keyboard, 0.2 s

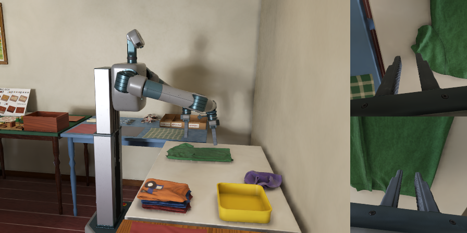R 288 622 1934, 16 98 -9, 12 7 99, 26. L 93 619 2094, 0 100 -4, -11 -4 -99, 32. Base. Camera 1472, 0 22 98, 100 -2 0

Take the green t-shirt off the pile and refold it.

R> d30 f6 w7 i1 l2 z2 L> d1 f8 s15 i1
